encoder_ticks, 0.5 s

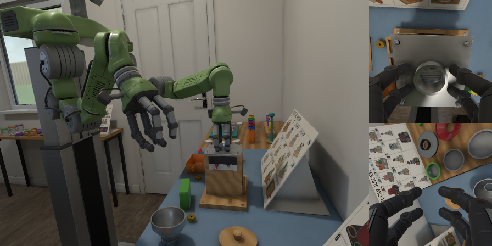R joints 28 -26 92 67 139 121 -42, 513 -429 329, 52 -28 -81, -72 38 -59, 24, tips 18 -20 146, 18 20 147, -18 20 146, -18 -20 147. L joints -26 37 44 21 133 129 -111, 604 -55 193, 0 1 -100, -1 -100 -1, 54, tips 18 34 147, 18 -36 147, -18 -37 146, -18 35 147. Torso joints 750. Base. Camera 699 -873 466, -27 94 -21, 96 26 -8
2368,1754,3096,2814,3625,3421,1574,24,18,-20,146,18,20,147,-18,20,146,-18,-20,147,1754,2473,2550,2292,3564,3516,786,54,18,34,147,18,-36,147,-18,-37,146,-18,35,147,750,0,0,2048

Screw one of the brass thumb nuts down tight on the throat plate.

2368,1754,3097,2814,3625,3421,1573,24,19,-20,147,18,20,147,-18,20,147,-18,-20,147,1752,2498,2607,2250,3517,3585,740,57,19,36,146,18,-36,147,-18,-37,146,-18,36,147,750,0,0,2048
